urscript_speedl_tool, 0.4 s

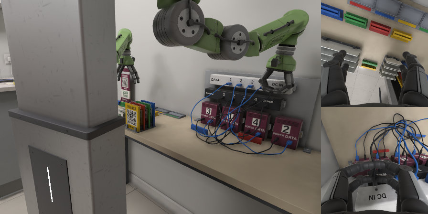R 445 137 757, -6 99 10, -70 -11 71, 0, tips 18 -5 129, 18 4 129, -18 10 129, -18 -11 129. L -206 159 1203, 0 100 2, 89 1 -46, 126, tips 18 74 147, 18 -74 147, -18 -74 147, -18 74 147. Base. Camera 367, 1 26 97, 100 -2 0

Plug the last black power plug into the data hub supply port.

speedl(in_tool([-0.025, 0.006, -0.001, 0.00, 0.00, 0.00]), a=5) # right
rq_move(255) # right
set_thumb([0.000, 0.000, 0.000]) # right
set_index([0.000, 0.000, 0.000]) # right
set_middle([0.000, 0.000, 0.000]) # right
set_ring([0.000, 0.000, 0.000]) # right
speedl(in_tool([0.000, 0.000, 0.000, 0.00, 0.00, 0.00]), a=5) # left
rq_move(0) # left
set_thumb([0.000, 0.000, 0.000]) # left
set_index([0.000, 0.000, 0.000]) # left
set_middle([0.000, 0.000, 0.000]) # left
set_ring([0.000, 0.000, 0.000]) # left
set_base([0.000, 0.000, 0.000])
